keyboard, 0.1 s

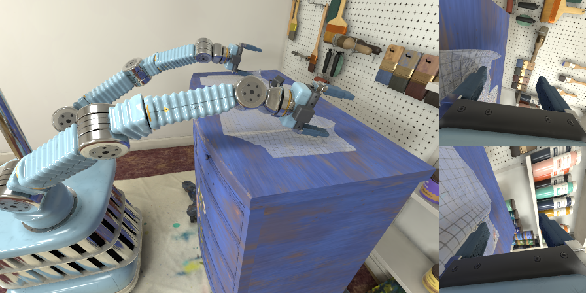R 281 227 493, 97 23 7, 23 -97 -6, 94. L 153 227 1000, 95 22 22, 22 -97 2, 94. Camera 1147, 2 55 83, 100 -3 0

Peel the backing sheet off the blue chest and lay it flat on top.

L> a5 f1 s4
